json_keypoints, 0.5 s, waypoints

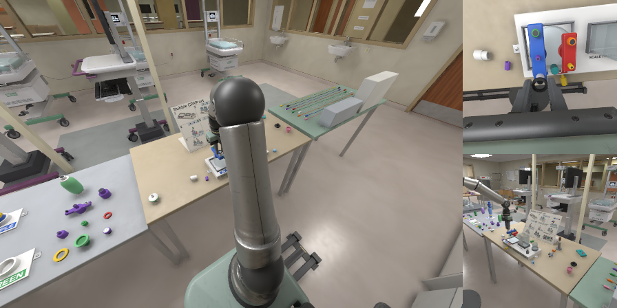R 531 -149 168, 0 0 -100, 1 -100 0, 24. Base. Camera 2 107 706, 61 -38 -69, -52 -85 0
{"arm": {"points": [530.9, -148.6, 288.0, 530.9, -126.9, 168.0, 531.1, -170.5, 168.0]}, "base": [0.0, 0.0, 0.000]}

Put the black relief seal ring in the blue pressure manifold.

{"arm": {"points": [532.0, -149.6, 281.2, 531.2, -139.1, 161.2, 531.3, -159.1, 161.1]}}
